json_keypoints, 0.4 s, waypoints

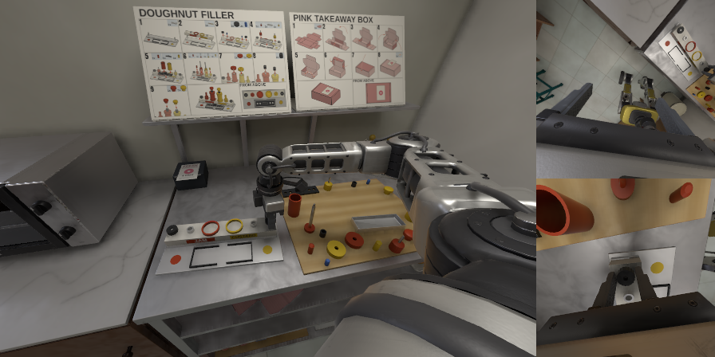R 396 -280 64, 0 0 -100, -91 40 0, 33. L 330 200 468, 0 0 -100, 0 -100 0, 110. Base. Head -38 36. Camera 109 -53 484, 64 -49 -59, -61 -79 0
{"right": {"points": [396.1, -279.7, 183.6, 420.9, -290.7, 63.7, 372.0, -269.1, 63.5]}, "left": {"points": [330.1, 199.8, 588.3, 330.1, 134.8, 468.3, 330.0, 264.8, 468.3]}, "base": [0.0, 0.0, 0.000], "head": [-0.655, 0.629]}

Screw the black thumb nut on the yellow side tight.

{"right": {"points": [396.0, -280.3, 183.5, 420.3, -267.9, 63.6, 372.6, -292.2, 63.4]}, "left": {"points": [330.1, 199.7, 588.3, 330.1, 134.7, 468.3, 330.0, 264.7, 468.3]}, "head": [-0.654, 0.628]}
